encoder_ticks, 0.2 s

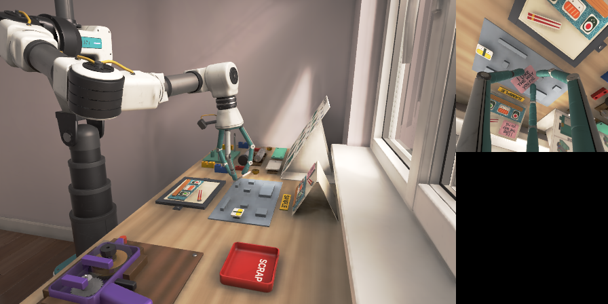R joints 74 21 -85 107 65 -90 -14, 554 48 77, 13 4 -99, -16 99 2, 32, tips 0 -26 199, 15 9 198, -19 14 199. Torso joints 333. Base. Camera 871 -794 395, -36 89 -27, 93 38 -1
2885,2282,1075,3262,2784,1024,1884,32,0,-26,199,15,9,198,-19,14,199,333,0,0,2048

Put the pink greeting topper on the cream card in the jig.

2941,2226,1010,3252,2836,975,1665,17,0,-22,198,15,9,198,-15,9,198,332,0,0,2048
